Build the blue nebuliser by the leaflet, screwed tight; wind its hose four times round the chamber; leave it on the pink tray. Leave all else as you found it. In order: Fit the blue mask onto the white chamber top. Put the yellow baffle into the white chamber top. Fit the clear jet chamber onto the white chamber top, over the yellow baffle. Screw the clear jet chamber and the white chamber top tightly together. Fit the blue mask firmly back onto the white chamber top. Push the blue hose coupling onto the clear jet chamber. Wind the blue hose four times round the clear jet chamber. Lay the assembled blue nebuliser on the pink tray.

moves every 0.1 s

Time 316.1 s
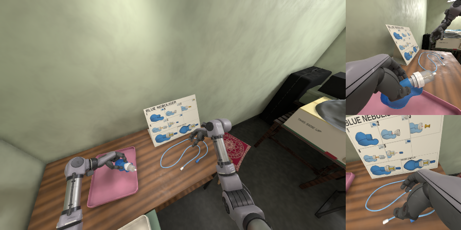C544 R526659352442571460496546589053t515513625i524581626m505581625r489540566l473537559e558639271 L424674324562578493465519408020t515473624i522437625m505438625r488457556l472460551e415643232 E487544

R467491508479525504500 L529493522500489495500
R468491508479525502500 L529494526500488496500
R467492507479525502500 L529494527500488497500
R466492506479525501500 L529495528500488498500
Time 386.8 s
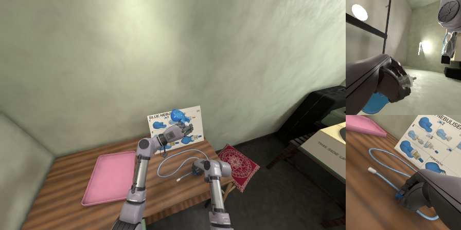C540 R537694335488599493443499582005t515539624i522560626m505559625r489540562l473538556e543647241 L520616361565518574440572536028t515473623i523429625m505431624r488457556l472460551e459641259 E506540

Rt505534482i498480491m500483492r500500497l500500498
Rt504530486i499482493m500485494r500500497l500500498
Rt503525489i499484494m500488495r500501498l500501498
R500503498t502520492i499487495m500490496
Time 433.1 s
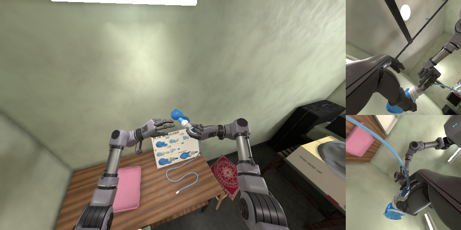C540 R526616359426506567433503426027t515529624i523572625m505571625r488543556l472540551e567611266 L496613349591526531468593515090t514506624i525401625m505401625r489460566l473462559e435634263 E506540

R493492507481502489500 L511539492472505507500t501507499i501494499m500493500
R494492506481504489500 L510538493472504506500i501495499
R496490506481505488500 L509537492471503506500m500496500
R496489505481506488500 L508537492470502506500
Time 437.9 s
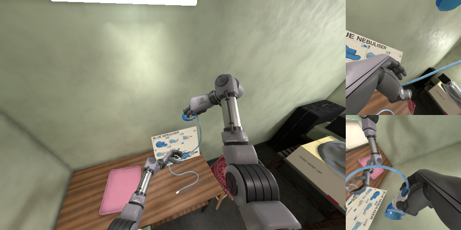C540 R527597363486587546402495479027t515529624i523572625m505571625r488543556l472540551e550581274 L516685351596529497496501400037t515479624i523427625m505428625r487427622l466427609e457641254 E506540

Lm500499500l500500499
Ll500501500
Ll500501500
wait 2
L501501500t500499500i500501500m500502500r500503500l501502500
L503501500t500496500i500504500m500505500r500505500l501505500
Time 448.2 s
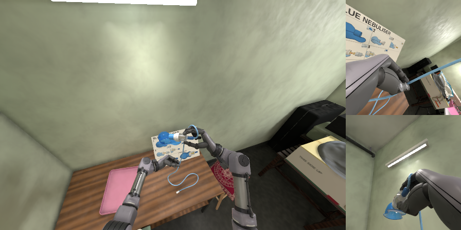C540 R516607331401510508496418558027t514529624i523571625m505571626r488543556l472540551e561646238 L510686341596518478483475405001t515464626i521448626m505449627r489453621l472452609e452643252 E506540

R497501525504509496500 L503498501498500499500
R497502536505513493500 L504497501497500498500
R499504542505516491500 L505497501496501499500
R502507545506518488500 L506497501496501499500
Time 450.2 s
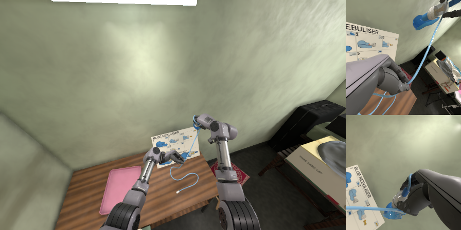C540 R545633381497583556433457561027t514529624i523571625m505571626r488543556l472540551e551619263 L518683345585539465472477407001t515464626i521448626m505449627r489453621l472452609e460631263 E506540

R531493496487506480500 L518483506511507504500
R530493493487506482500 L516484504511506504500
R526494491487506485500 L512486504509505503500
R521496490488506489500 L508489502508505503500
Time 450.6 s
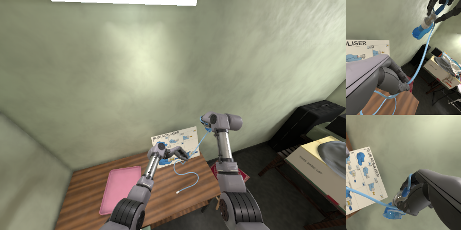C540 R558631377523589540431486571027t514529624i523572625m505571626r488543556l472540551e551611267 L524677347580549464465489407001t515464626i521448626m505449627r489453621l472452609e464628265 E506540

R516497492490505492500 L505491503506504502500
R509498495494503495500 L503496501504502501500
hold
hold
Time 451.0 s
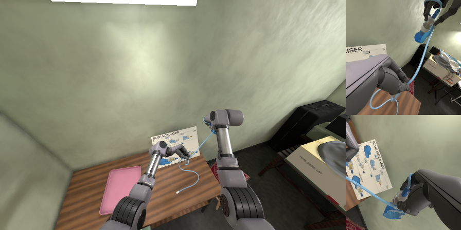C540 R563630375531590530434498575027t514529624i523572625m505571626r488543556l472540551e551607268 L526675348577553465462494408001t515464626i521448626m505449627r489453621l472452609e465627266 E506540

hold
R500500500
hold
hold
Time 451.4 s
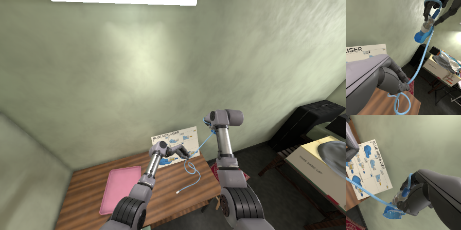C540 R563630375531590530434498575027t514529624i523572625m505571626r488543556l472540551e551608268 L526675348577553465462494408001t515464626i521448626m505449627r489453621l472452609e465627266 E506540

hold
hold
hold
hold
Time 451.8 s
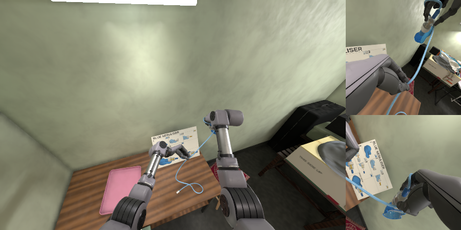C540 R563630375531590530434498575027t514529624i523572625m505571626r488543556l472540551e551608268 L526675348577553465462494408001t515464626i521448626m505449627r489453621l472452609e465627266 E506540

hold
hold
hold
hold
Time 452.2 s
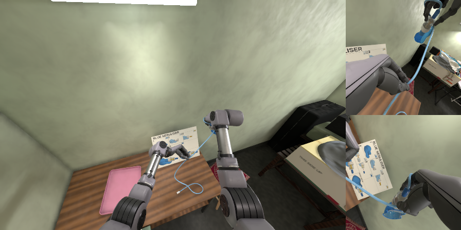C540 R563630375531590530434498575027t514529624i523572625m505571626r488543556l472540551e551608268 L526675348577553465462494408001t515464626i521448626m505449627r489453621l472452609e465627266 E506540

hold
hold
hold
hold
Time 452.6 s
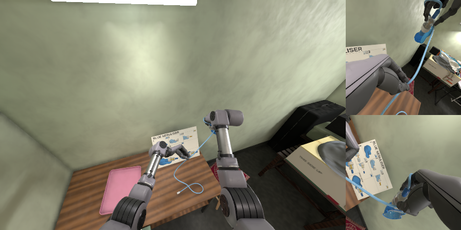C540 R563630375531590530434498575027t514529624i523572625m505571626r488543556l472540551e551608268 L526675348577553465462494408001t515464626i521448626m505449627r489453621l472452609e465627266 E506540

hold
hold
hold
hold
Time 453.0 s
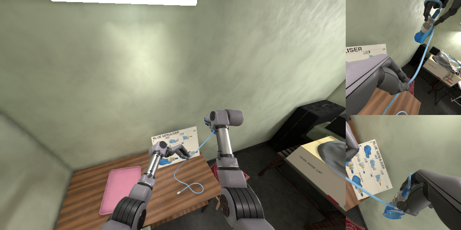C540 R563630375531590530434498575027t514529624i523572625m505571626r488543556l472540551e551608268 L526675348577553465462494408001t515464626i521448626m505449627r489453621l472452609e465627266 E506540

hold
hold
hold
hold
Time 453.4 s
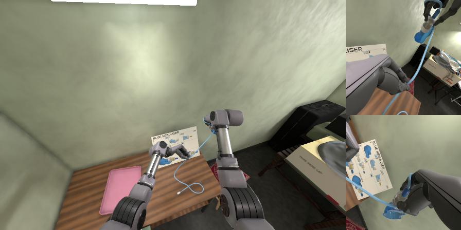C540 R563630375531590530434498575027t514529624i523572625m505571626r488543556l472540551e551608268 L526675348577553465462494408001t515464626i521448626m505449627r489453621l472452609e465627266 E506540

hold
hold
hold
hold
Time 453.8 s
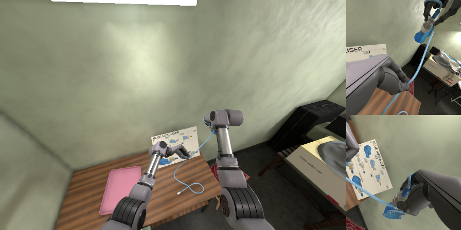C540 R563630375531590530434498575027t514529624i523572625m505571626r488543556l472540551e551608268 L526675348577553465462494408001t515464626i521448626m505449627r489453621l472452609e465627266 E506540

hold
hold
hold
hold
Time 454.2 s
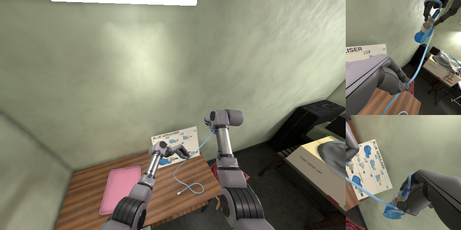C540 R563630375531590530434498575027t514529624i523572625m505571626r488543556l472540551e551608268 L526675348577553465462494408001t515464626i521448626m505449627r489453621l472452609e465627266 E506540

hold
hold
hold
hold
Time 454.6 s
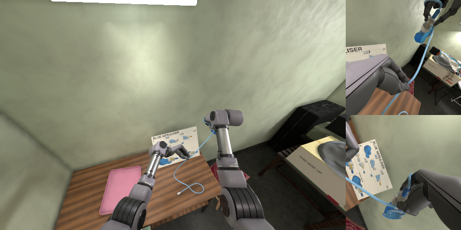C540 R563630375531590530434498575027t514529624i523572625m505571626r488543556l472540551e551608268 L526675348577553465462494408001t515464626i521448626m505449627r489453621l472452609e465627266 E506540

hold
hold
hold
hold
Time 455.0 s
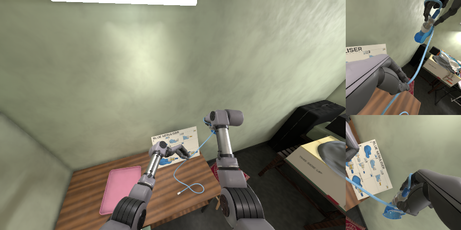C540 R563630375531590530434498575027t514529624i523572625m505571626r488543556l472540551e551608268 L526675348577553465462494408001t515464626i521448626m505449627r489453621l472452609e465627266 E506540

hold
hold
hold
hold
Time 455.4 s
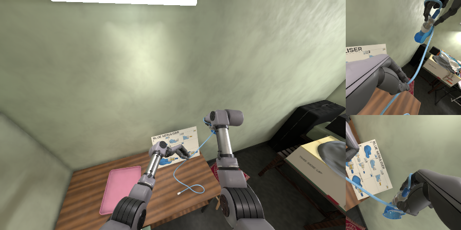C540 R563630375531590530434498575027t514529624i523572625m505571626r488543556l472540551e551608268 L526675348577553465462494408001t515464626i521448626m505449627r489453621l472452609e465627266 E506540

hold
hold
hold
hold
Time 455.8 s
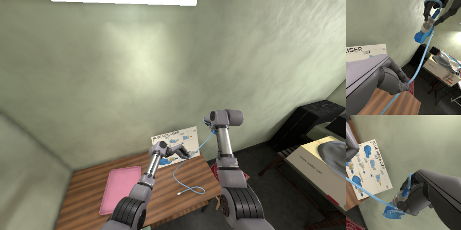C540 R563630375531590530434498575027t514529624i523572625m505571626r488543556l472540551e551608268 L526675348577553465462494408001t515464626i521448626m505449627r489453621l472452609e465627266 E506540

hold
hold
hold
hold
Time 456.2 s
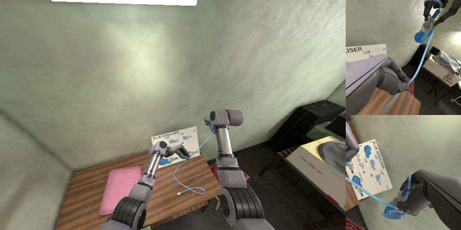C540 R563630375531590530434498575027t514529624i523572625m505571626r488543556l472540551e551608268 L526675348577553465462494408001t515464626i521448626m505449627r489453621l472452609e465627266 E506540

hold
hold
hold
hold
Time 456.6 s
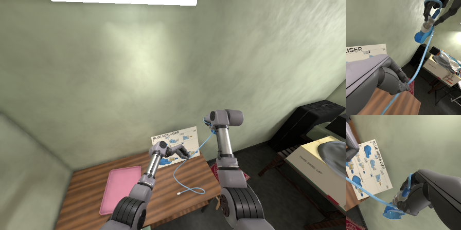C540 R563630375531590530434498575027t514529624i523572625m505571626r488543556l472540551e551608268 L526675348577553465462494408001t515464626i521448626m505449627r489453621l472452609e465627266 E506540

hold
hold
R507500494494503497500 L501498501503502501500
R514501487488507495500 L502497501506504503500
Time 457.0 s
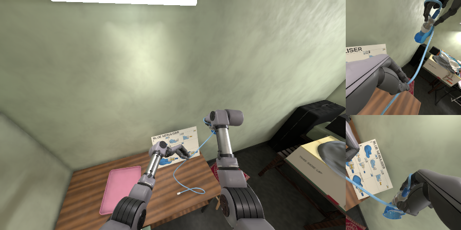C540 R564630374533590527435501576027t514529624i523572625m505571626r488543556l472540551e551607269 L526675348577553465461495408001t515464626i521448626m505449627r489453621l472452609e465626266 E506540

R517504481484510494500 L502498501508505504500
R516508476481512494500 L500502499508504504500
R513514471479513496500 L497508497508503504500
R509518468479514498500 L495513496507502504500
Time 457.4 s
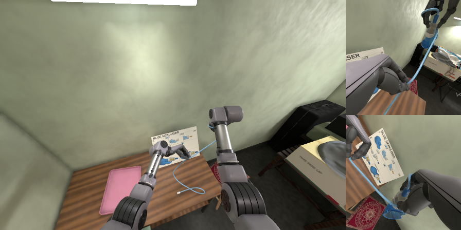C540 R571633363542591498449525582027t514529624i523572625m505571626r488543556l472540551e551602270 L525676348572562467456503410001t515464626i521448626m505449627r489453621l472452609e465627265 E506540

R504525466478515500500 L493518496506501504500
R498530466479515502500 L490523495505500504500
R494535466480514504500 L486528494505498505500
R490537468482513506500 L485531493504497504500
